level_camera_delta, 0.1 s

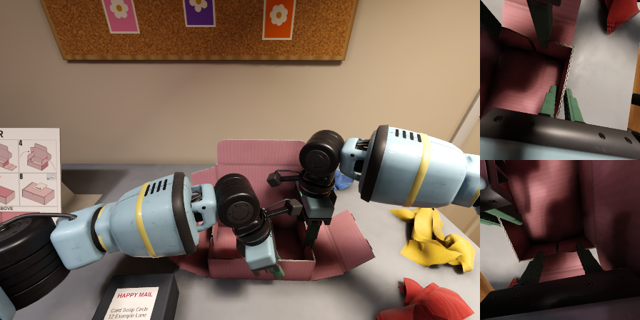R 156 402 346, 1 100 0, 0 0 100, 61. L 80 432 269, 42 91 -1, 0 -1 -100, 17. Base. Head 0 31. Camera 481, 0 52 85, 100 0 0

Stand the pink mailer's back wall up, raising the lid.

R501512501498500500499 L501501502500499500505 B500500500
